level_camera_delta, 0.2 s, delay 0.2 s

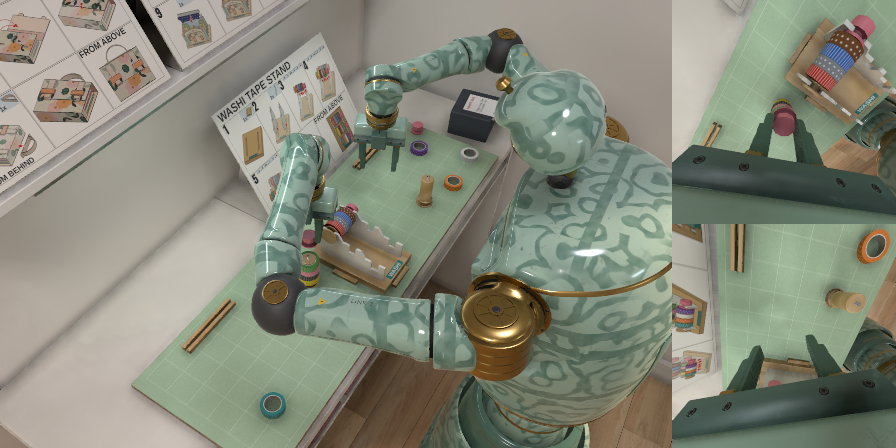R 101 906 1037, 0 100 0, 99 0 -15, 60. L -50 907 819, 1 100 0, 98 -1 -18, 28. Base. Camera 1048, 0 73 68, 100 0 0

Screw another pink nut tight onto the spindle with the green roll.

R500500500500500500500 L498505482500500500472 B500500500
